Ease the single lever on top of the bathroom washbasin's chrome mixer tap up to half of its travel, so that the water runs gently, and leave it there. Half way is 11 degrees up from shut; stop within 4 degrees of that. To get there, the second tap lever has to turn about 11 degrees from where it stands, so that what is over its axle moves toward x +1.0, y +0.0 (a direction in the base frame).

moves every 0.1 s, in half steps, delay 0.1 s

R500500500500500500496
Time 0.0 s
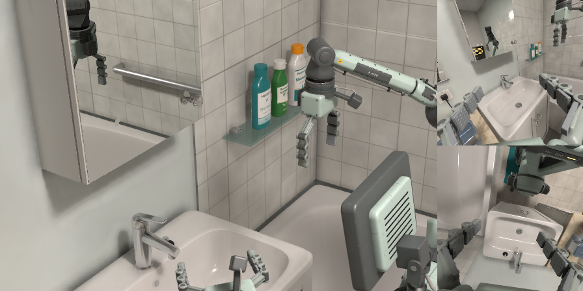C526 R550690617500600500442500419116e624668627 L493694524480507598598495520116e483772461

R487504502501500502500
R467512505503500505486e477508515
R442522510506500508500e462510518
R416532515508500512486e455504508
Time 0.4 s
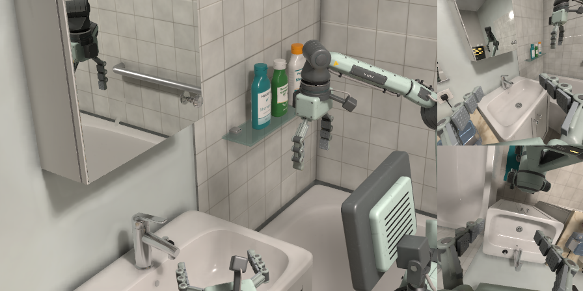C526 R545691618497600502442500419102e622669628 L493694524480507598598495520116e483772461

R405534515509500513500e451500499
R402536515510500515486e451500494
R403536516511500517500e451504494
R405536515511500517486e447512507
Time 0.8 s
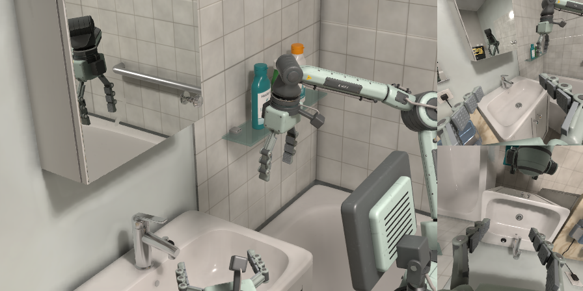C526 R524699621488599508442500419084e611670629 L493694524480507598598495520116e483772461

R405538515510500515500e443518512
R403538516510500515487
R403538516511500517500
R406538517511500517487
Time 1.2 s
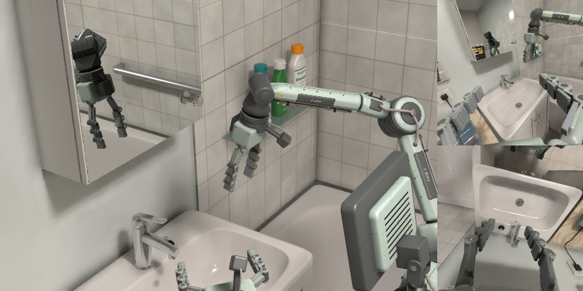C526 R503707625478596516442500419065e598673630 L493694524480507598598495520116e483772460

R407542519510500515500
R407542519510500515495e449516488
R407544519511500517500e451516487
R410546519511500517500e450522490
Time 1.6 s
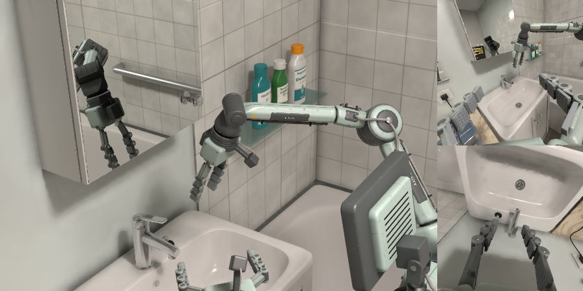C526 R482717629468592523442500419055e586677628 L493694524480507598598495520116e483772460

R418546518510500515500e454524492
R433544518509500513500e463522495
R451536516507498510500e474516500
R467530512506498508500
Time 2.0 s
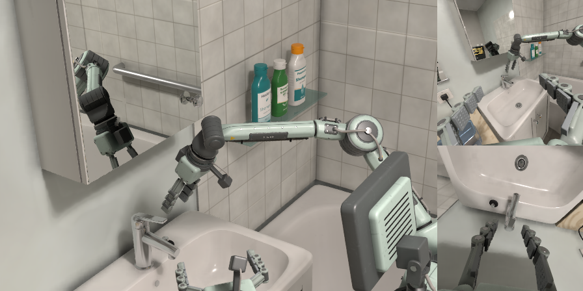C526 R466727633460587529442500419055e575682626 L493694524480507598598495520116e483772460

R482518509
hold
R498500501
hold
R500500500500500500495
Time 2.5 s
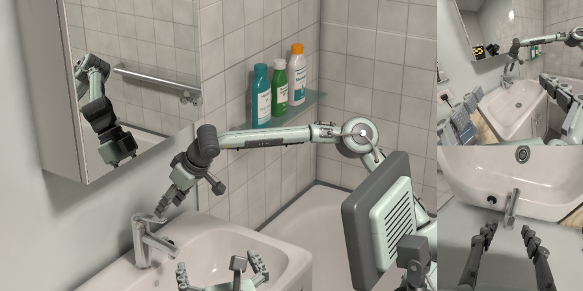C526 R462730634457585531442500418055e573684626 L493694524480507598598495520116e483772461

R492514503
R481536508500500500489
R474550515
R473550518500500500492
R478540514
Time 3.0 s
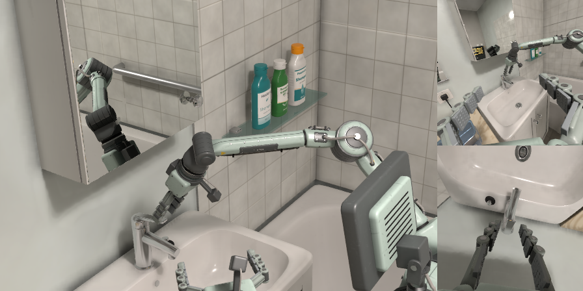C526 R459737636457585531442500418044e569687627 L493694524480507598598495520116e483772461

R487530509
R492516506
hold
hold
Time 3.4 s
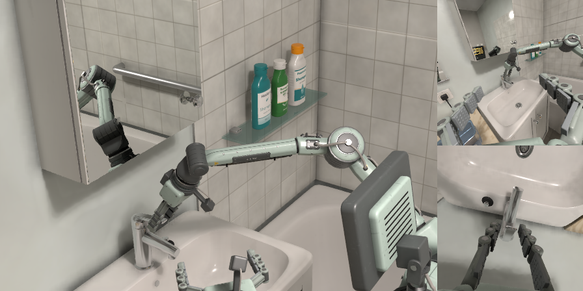C526 R455744638457585531442500418040e566691628 L493694524480507598598495520116e483772461

R500498500501500502460
hold
hold
hold
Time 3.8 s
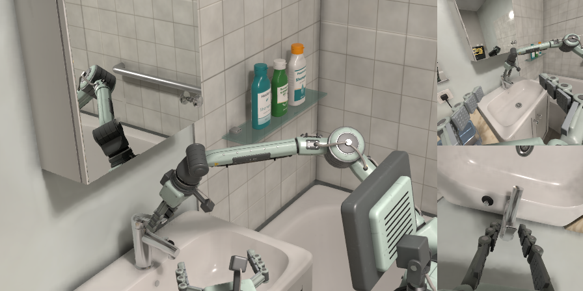C526 R455744639456584531442500418040e566691628 L493694524480507598598495520116e483772461

hold
hold
hold
hold
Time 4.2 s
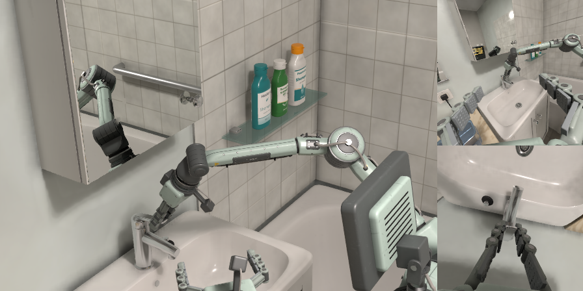C526 R455744639456584531442500418021e566691628 L493694524480507598598495520116e483772461

hold
hold
R500498500497502495500
R498494501494502492500
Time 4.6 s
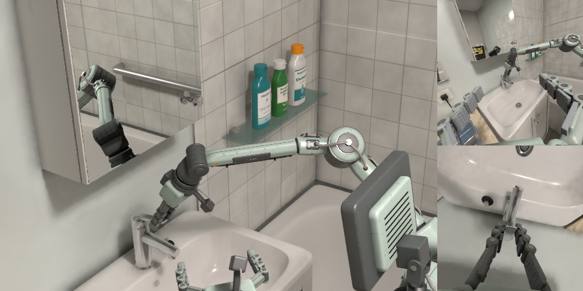C526 R455743639457585531442500418021e566691628 L493694524480507598598495520116e483772461

R498492504492500488500
R498490504491500487500
R496490505491502487500
R497490502492500488500
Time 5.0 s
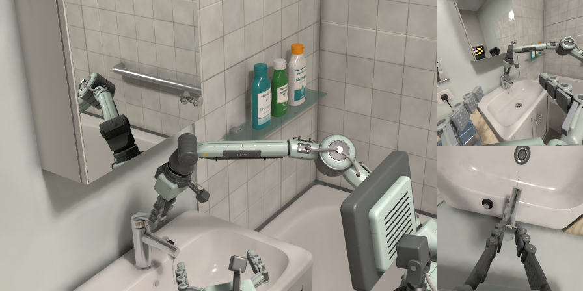C526 R454741639465591525442500418021e561695626 L493694524480507598598495520116e483772461

R497492502493500490500
R498494501496500493500
R498496501498500497500
R500498500
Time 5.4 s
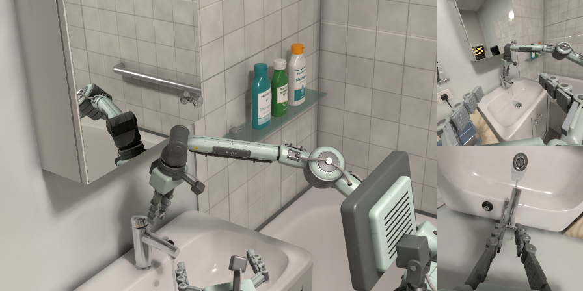C526 R454740639472594520442500418021e554700622 L493694524480507598598495520116e483772461

hold
hold
hold
hold
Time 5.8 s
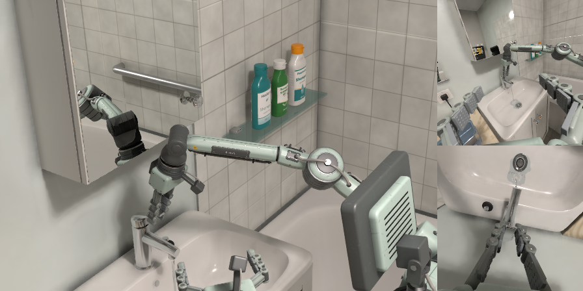C526 R454740639472594520442500418021e554701622 L493694524480507598598495520116e483772461

R500500500500500500519
hold
hold
hold
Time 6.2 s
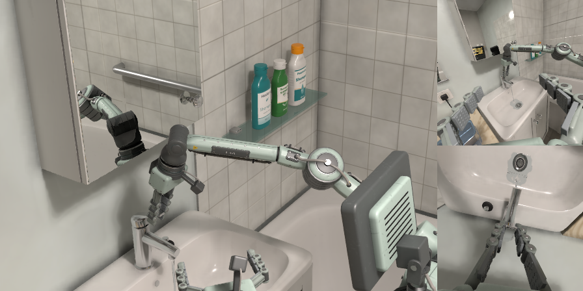C526 R454740640472594520442500418021e554701622 L493694524480507598598495520116e483772461

hold
hold
hold
hold
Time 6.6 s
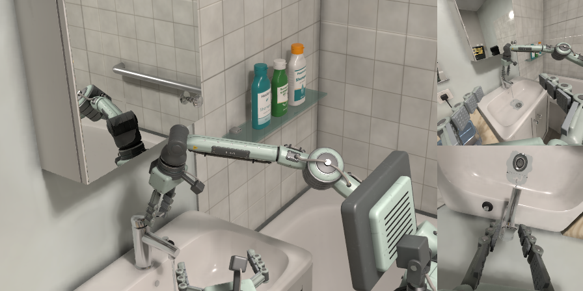C526 R454740639472594520442500418040e554701622 L493694524480507598598495520116e483772461

R508496494500500500516
R525486483
R547474469500500500527
R566464454e569436517
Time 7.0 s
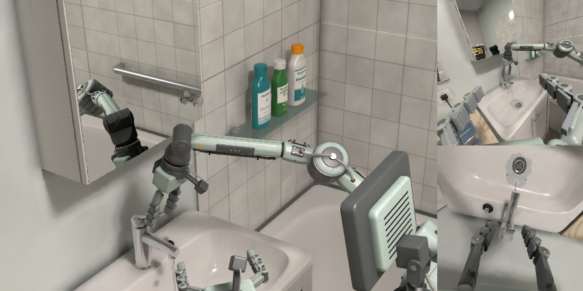C526 R457738637472594520442500418059e557698623 L493694524480507598598495520116e483772461

R576460445500500500517e576432510
R581458441e574440506
R576462447e564452503
R562468456
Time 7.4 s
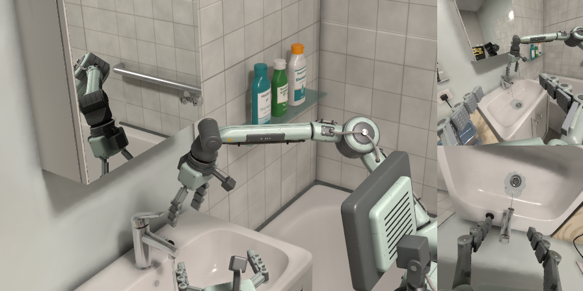C526 R474729625471593521442500418080e573684626 L493694524480507598598495520116e483772461

R542478470
R517490486
R503500498
hold
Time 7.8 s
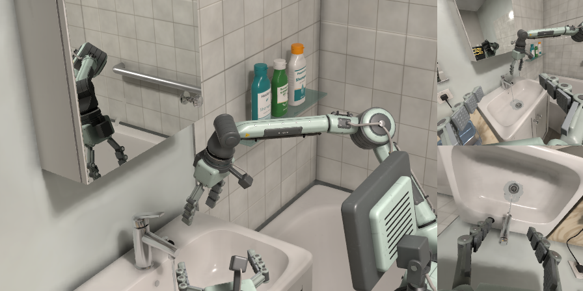C526 R481725620471594521442500418080e581678626 L493694524480507598598495520116e483772461

R500500500
hold
hold
hold
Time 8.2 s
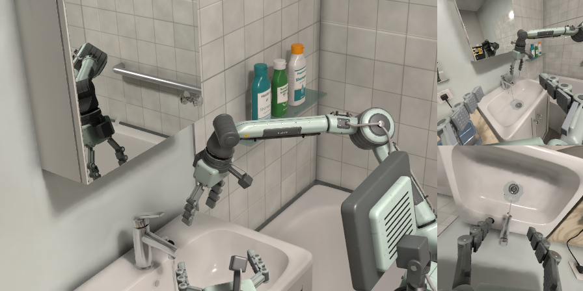C526 R481725620472594520442500418080e581678626 L493694524480507598598495520116e483772461

hold
hold
hold
hold
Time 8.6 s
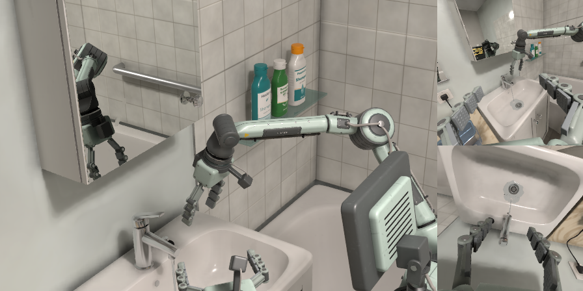C526 R481725620472594520442500418080e581678626 L493694524480507598598495520116e483772461

hold
hold
hold
hold
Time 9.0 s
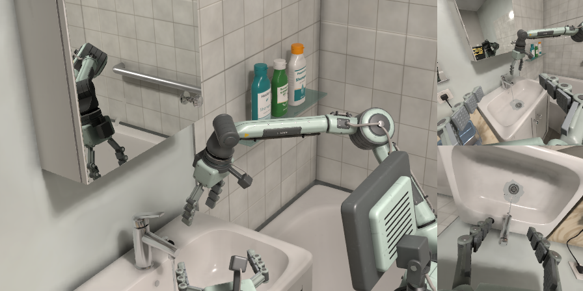C526 R481725620472594520442500418080e581678626 L493694524480507598598495520116e483772461

hold
hold
hold
hold
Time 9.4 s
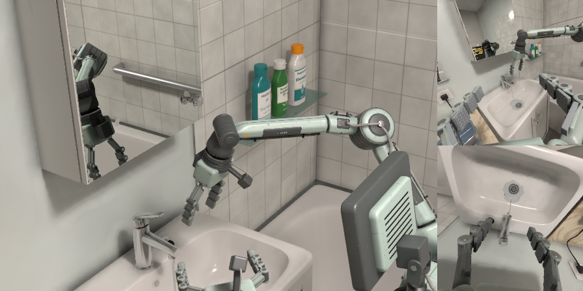C526 R481725620472594520442500418080e581678626 L493694524480507598598495520116e483772461

done
